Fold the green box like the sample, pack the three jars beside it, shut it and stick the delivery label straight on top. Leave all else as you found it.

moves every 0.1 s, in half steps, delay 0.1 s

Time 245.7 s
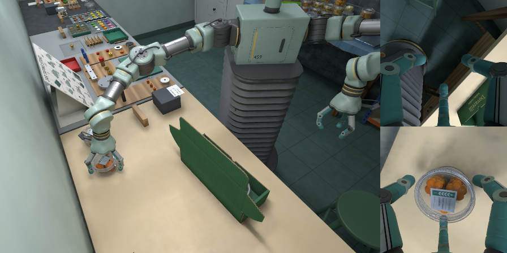C546 R411694386486598487571519567108t500438647i554531647m447531647e452617455 L634662400496598481514481403070t500543645i537479645m463479645e698581438

hold
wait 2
Rt500511500i494497500m506497500
Rt500514500i491495500m510495500
Ri491495500m510495500
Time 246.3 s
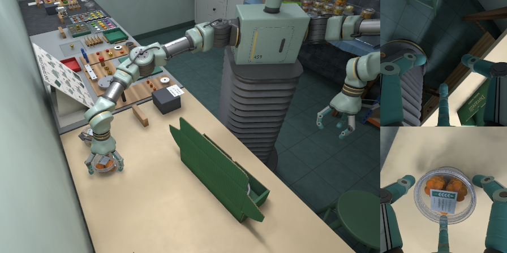C546 R411694386486598487571519567106t500440647i553531647m447530647e452617455 L634662400496598481514481403070t500543645i537479645m463479645e698581438

Rt500498500i497498500m499500500
Rt500499500i493495500m506496500
Rt500512499i479487497m519488497
Rt500526495i466480491m534480490
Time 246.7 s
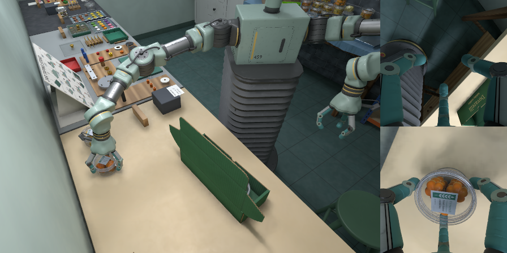C546 R411694386486598487571519568089t500446647i546527647m456525647e452617455 L634662400496598481514481403070t500543645i537479645m463479645e698581438

Rt500528494i465479489m532482489
Rt500521496i471481492m527485492
Rt500514498i477484495m520488495
Rt500501501i498496500m498501500
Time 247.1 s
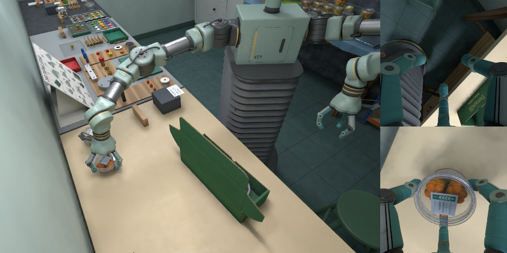C546 R411694386486598487571519568082t500451646i544527647m460523647e452617454 L634662400496598481514481403070t500543645i537479645m463479645e698581438

Rt500502501i497496500
Rm498501500
Rt500505500i495495499
Rt500506500i495494499
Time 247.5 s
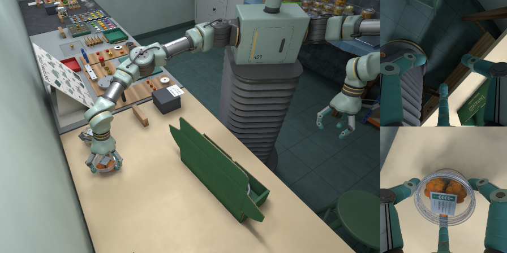C546 R411694386486598487571519568086t500449647i545527647m457525647e452617454 L634662400496598481514481403070t500543645i537479645m463479645e698581438

Rt500507500i494493499
Rm501499500
Rt500507500i493492499
Rt500507499i492491499
R503494505t500508499m502499500
Ri491490499
Rt500508499
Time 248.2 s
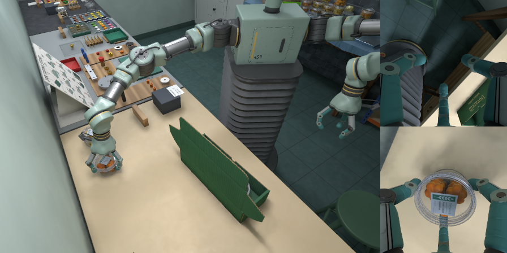C546 R411694387486598487571519568085t500450647i545527646m457525647e451617455 L634662400496598481514481403070t500543645i537479645m463479645e698581438

R503496503i490489499
Rt500509500i490488499m502498500
Ri489488499
Ri489487499m503498500
Ri488487498
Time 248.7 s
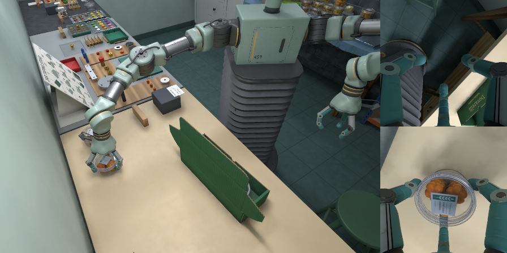C546 R411694387486598487571519568085t500450647i544527647m457525647e451617455 L634662400496598481514481403070t500543645i537479645m463479645e698581438

Rt500510499i488486498
Ri487486498m503498500
Ri487485498m503497500
Rt500511499i486485498
Ri485484497
hold
Ri485483497m504497500
Ri484483497
Rt500512498
R503492503i483482496
R503484503
R502462504t500512499i482482496
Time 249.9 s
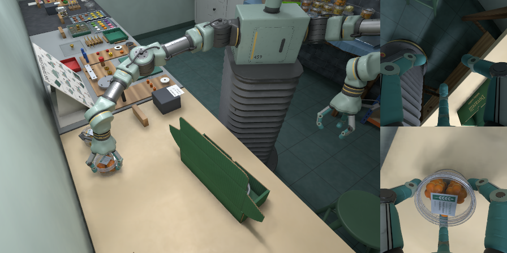C546 R411694387486598487571519568084t500451646i544526647m458524647e451617455 L634662400496598481514481403070t500543645i537479645m463479645e698581438

R502430504t500513498i482481495m505497499
R503402503
R502384504i481480495
R512384510t500513499
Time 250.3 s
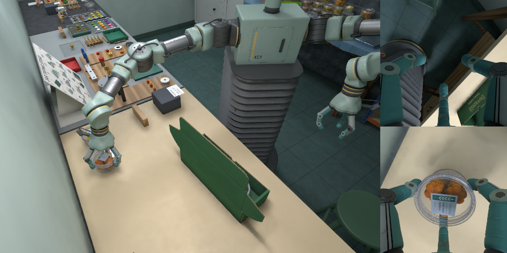C546 R411684386486598487571519567083t500451646i544526647m458524647e450611458 L634662400496598481514481403070t500543645i537479645m463479645e698581438

R525398523500502500500t500514499
R547422543500504500500i480480495
R569450564500506500500i480479495m506497500
R591472581500506500500i480479494
